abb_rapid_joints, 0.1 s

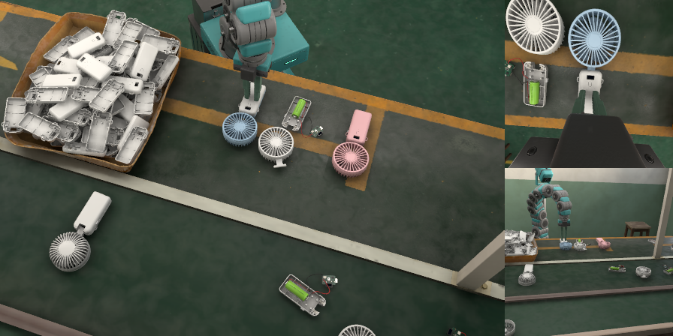R joints 2 0 13 19 -28 33 37, 423 -169 788, 5 -4 -100, -71 -71 -1, 13. Torso joints 215. Camera 1127 -519 1922, -41 20 -89, 46 89 -1
MoveAbsJ [1.8,0.0,12.9,19.0,-28.5,33.2,36.7], vmax, fine, tool0;
g_MoveTo 12.9;
Set_torso [215.2];

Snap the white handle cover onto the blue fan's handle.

MoveAbsJ [2.1,0.0,13.0,19.2,-28.5,33.0,36.9], vmax, fine, tool0;
Set_torso [214.1];
